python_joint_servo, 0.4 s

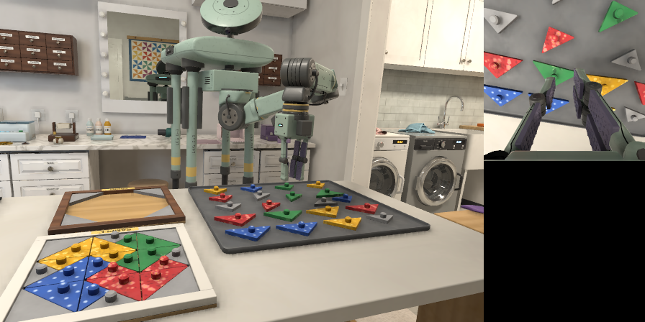R joints -38 109 87 94 71 92 121, 738 -100 115, -1 0 -100, -3 100 0, 26. Torso joints 605. Base. Camera 1373 -589 293, -86 47 -19, 47 88 4
arm.servo_j([-0.664, 1.899, 1.524, 1.643, 1.233, 1.601, 2.117])
arm.gripper.move(0.026)
torso.move(0.605)
base.move(0.000, 0.000, 0.000)

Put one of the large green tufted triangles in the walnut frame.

arm.servo_j([-0.587, 1.832, 1.602, 1.589, 1.308, 1.537, 2.106])
